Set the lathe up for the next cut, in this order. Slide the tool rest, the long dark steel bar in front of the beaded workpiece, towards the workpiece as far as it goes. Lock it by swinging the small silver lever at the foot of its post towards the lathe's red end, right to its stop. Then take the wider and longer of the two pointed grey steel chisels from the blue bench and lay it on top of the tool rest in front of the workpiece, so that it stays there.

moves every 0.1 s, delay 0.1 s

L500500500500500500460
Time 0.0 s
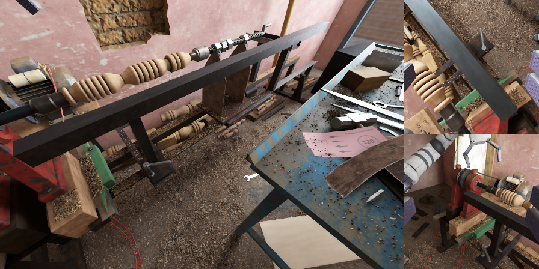C548 R533500293400507507506495600120e625519236 L430516314539590520502521402120e383508257

L502505500500502502460
L506513501501506506460
L510522502502510510500
L512528503502512513500
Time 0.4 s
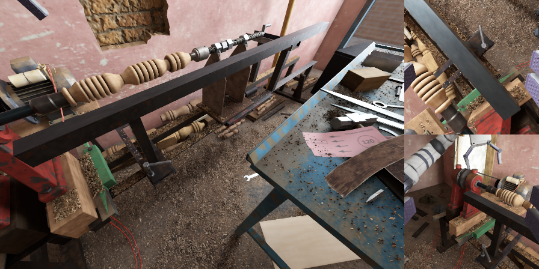C548 R533500293400507507506495600120e625519236 L432519314535592519496521402120e384508258

L513530503502513514460
L513530502502513514460
L513530502502513513460
L513530502502513513466
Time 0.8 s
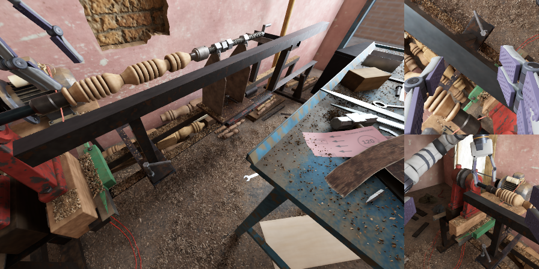C548 R533500293400507507506495600120e625519236 L437531315520596517476521405053e385508261

L513530503502513513500
L513530503502514514500e509502515
L513529503503513514500
L513529503503513514500
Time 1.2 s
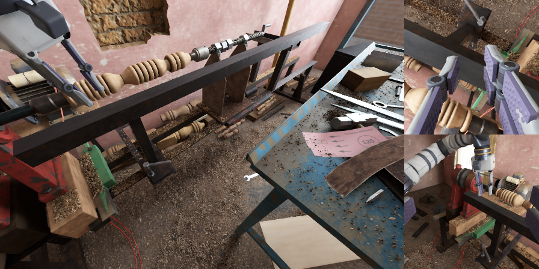C548 R533500293400507507506495600120e625519236 L442543316505598517455517412030e388508266

L513530502502513514500
L513530502502513513500
L513530503502513513500
L512529504502513513500e517503519
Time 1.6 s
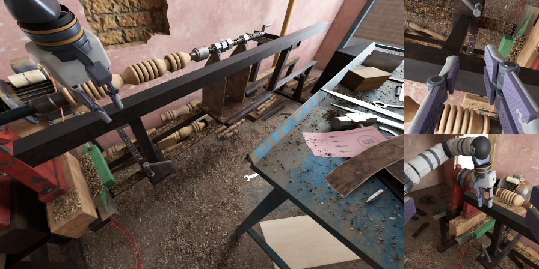C548 R533500293400507507506495600120e625519236 L447555317490597520438510422030e394508272

L507529508502512512500e514507517
L499529514502510509500
L490524519502507506500
L484515522
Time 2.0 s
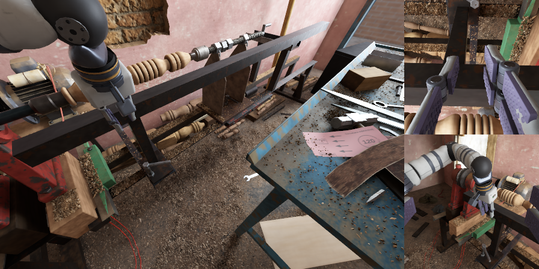C548 R533500293400507507506495600120e625519236 L449566321478594525426501433030e399509279

L481507522
L481502521
L476501526
L474502529
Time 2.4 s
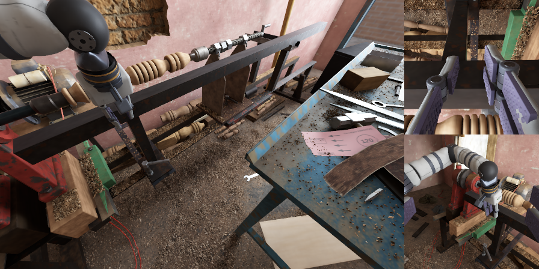C548 R533500293400507507506495600120e624519237 L443568328478595524425500434030e398512280

L474502529502500501500
L476502527
L480502522
hold
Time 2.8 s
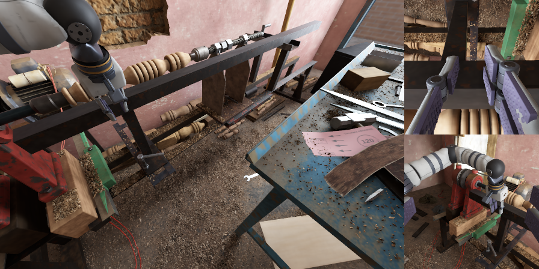C548 R533500293400507507506495600120e625519237 L437568336478595524425499433030e397513279

hold
hold
L504505501e501503502
L517509492503502502500e505504506
L528514485500508502500
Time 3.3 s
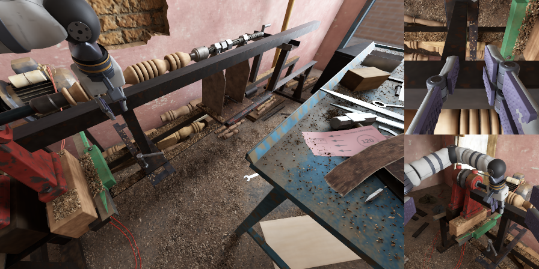C548 R533500293400507507506495600120e625519237 L437568336477594524426499433030e397513279

L530513483498514503500
L521514488496518504500
L511514496495519505500
L505512500495519505500
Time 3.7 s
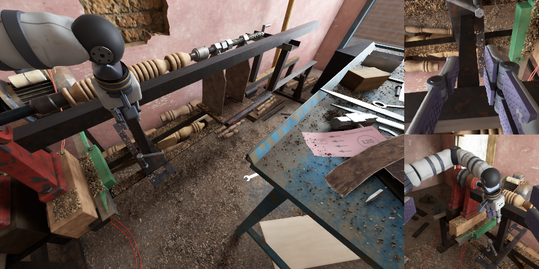C548 R533500293400507507506495600120e625519236 L447575330477594526416495445030e401514283

L505511500495520505500
L505512500495520505500
L505512501495519505500
L505512501496519505500e504507505
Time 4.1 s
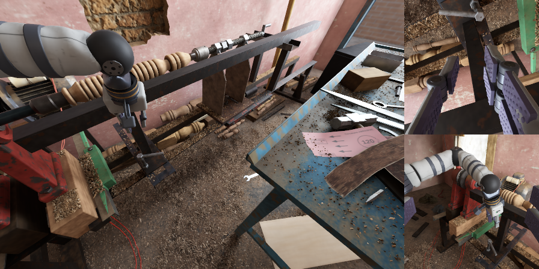C548 R533500293400507507506495600120e625519236 L449579330477594526406486470030e403515284

L505512500496519505500
L505512500496519505500
L505512500495519505500
L505511501495520505500
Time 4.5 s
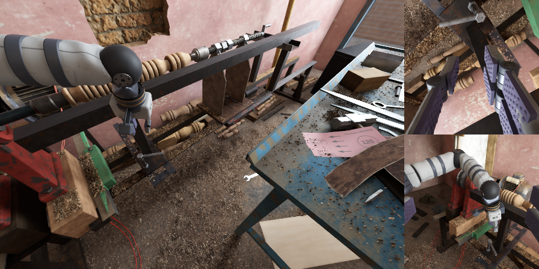C548 R533501293400507507506495600120e625519236 L451584330477594526403478496030e405517286

L505511501495520505500
L505512500496519505500
L505512500496519505500e504507504
L505512500496519505500
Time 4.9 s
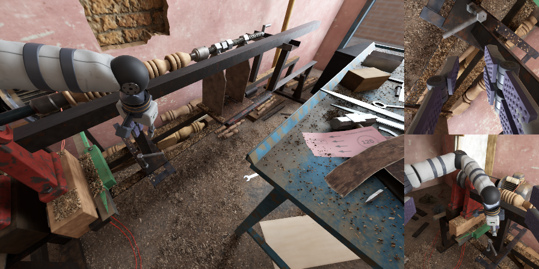C548 R533501293400507507506495600120e625519236 L453589331477594525407471523030e407518288

L505512500495519505500
L505512500496520505500
L505512500496519505500
L505512500496519506500
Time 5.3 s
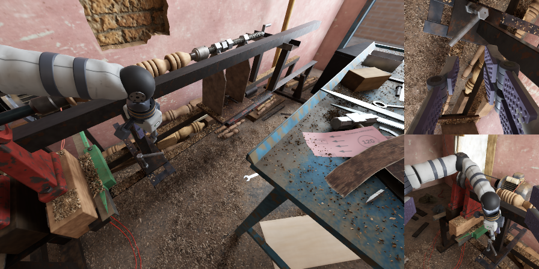C548 R533500293400507507506495600120e625519236 L455593331478594525419468548030e409520289

L505512501495519506500
L505512501495520505500
L505512500495520505500e503507503
L504512500496519505500
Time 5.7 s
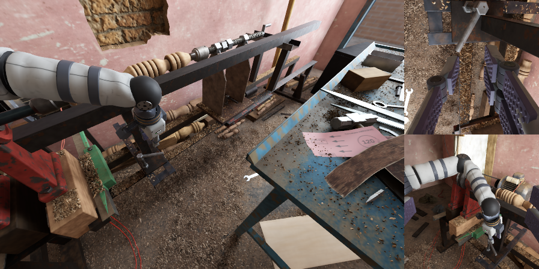C548 R533500293400507507506495600120e625519236 L457598331477594525437466570030e412521291

L505512500496519505500
L505513501496519505500
L504517502495519505500
L500527505496518505500
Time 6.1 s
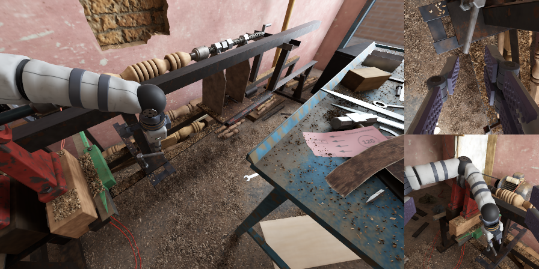C548 R533500293400507507506495600120e625519236 L459603331477594526460467586030e415523293

L498536507496516504500
L495538508498510502500e505522504
L493533508e502522502
L495521505
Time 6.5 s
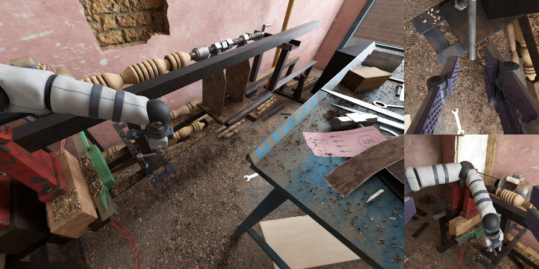C548 R533500293400507507506495600120e625519236 L459615333477594525481471594030e418528295

hold
L500501501
hold
hold
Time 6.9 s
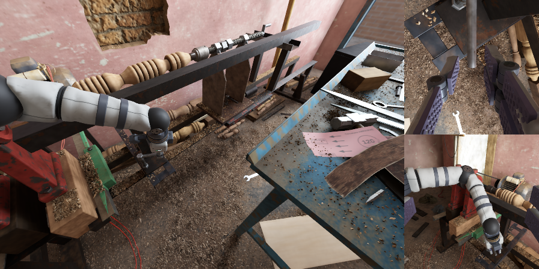C548 R533500293400507507506495600120e625519236 L458621335478594525481470594030e418532295

L497510502
L495520504500501501470
L494526505
L495523505500502500500
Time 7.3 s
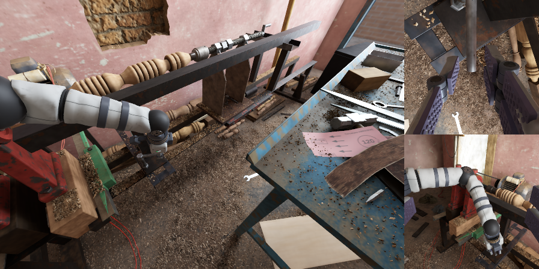C548 R533500293400507507506495600120e625519236 L456624336477594525482470594030e419534295

L497514503
L499505500500502500500
L500503496498507502500
L500503492497514504500e498501499
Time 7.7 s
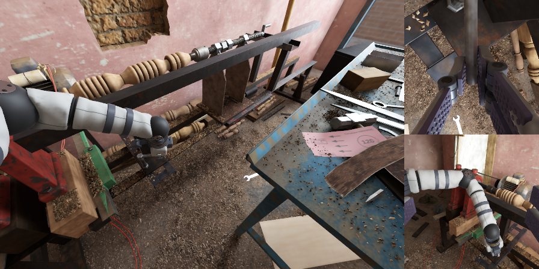C548 R533500293400507507506495600120e625519236 L455630337478594526483470594012e420537296

L500503490495518505500
L500503489495520506500
L499503490494520507500
L498503489495521507500
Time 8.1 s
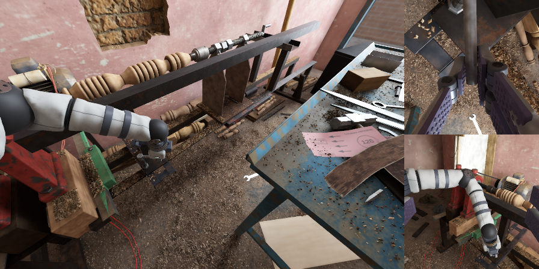C548 R533500293400507507506495600120e625519236 L456630334479594526501474596013e419536295

L497503489495521507500
L496502488495522507500
L495502488495522508500e499497500
L494502488495521508500e497498499
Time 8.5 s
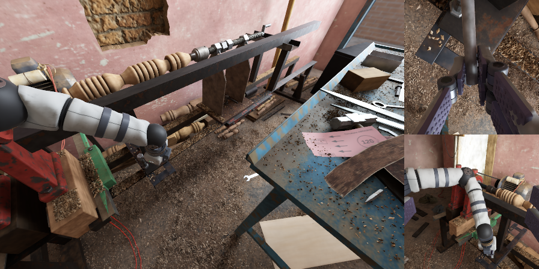C548 R533500293400507507506495600120e625519236 L455630329479594526527480594013e418534295

L493502487495521508500
L492502487494522507500
L490502486494522508500
L488502485494522508500
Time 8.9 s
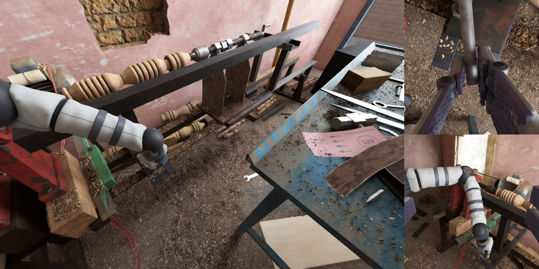C548 R533500293400507507506495600120e625519236 L454630325479594526550487585014e416532294

L486502484495522509500
L483502483494523509500
L478502481494523509500e490494495
L475503479494521509500e488495494
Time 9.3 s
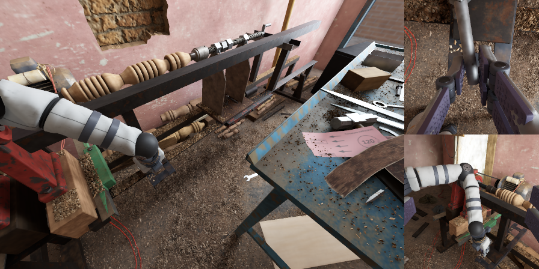C548 R533500293400507507506495600120e625519236 L451630321480594527572495569016e415529293

L477503482495514508500e490498495
Le496498498
hold
L499500499500500499500
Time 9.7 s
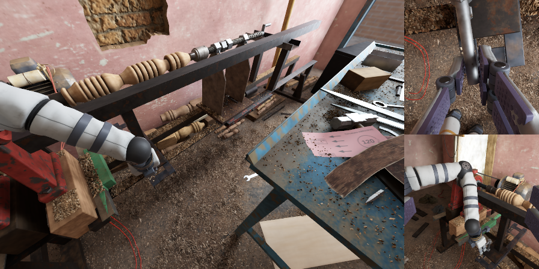C548 R533500293400507507506495600120e624519236 L448630318481594527584501555016e412528292

hold
hold
L499500499500502500500
hold
